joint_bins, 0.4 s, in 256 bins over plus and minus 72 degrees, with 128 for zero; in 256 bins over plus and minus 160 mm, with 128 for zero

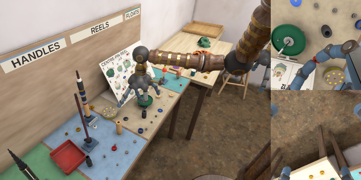R joints 26 35 -79 93 34 -99 -34, 587 9 185, 0 0 -100, 0 100 0, 195, tips 0 -110 179, 109 0 179, 0 109 179, -109 0 179. L joints -16 30 109 103 -28 -93 -53, 268 635 108, 0 0 -100, -72 -70 0, 7, tips 0 13 162, 122 0 174, 0 -14 161, -129 0 171. Torso joints 566. Base. Camera -424 428 764, 73 25 -63, 32 -95 0

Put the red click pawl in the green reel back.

128 128 128 128 128 128 128 255 128 128 128 128 128 128 128 128 128 128 128 128 131 148 126 125 110 137 172 0 128 128 128 128 128 128 128 128 128 128 128 128 128 128 128 128
